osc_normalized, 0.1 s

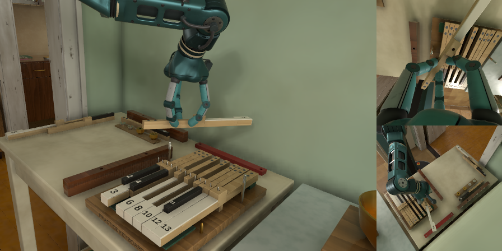R 311 -476 151, -4 5 -100, -86 -51 1, 23, tips 0 -12 154, 21 12 153, -21 12 153. Base. Camera -321 -524 358, 94 5 -33, 7 -100 6

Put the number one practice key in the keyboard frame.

[-0.024, 0.013, -0.018, -0.029, -0.008, 0.207, 0.88, 0.000, 0.000, 0.000, 0.000, 0.000, 0.000, 0.000, 0.000, 0.000, 0.000, 0.000, 0.000]
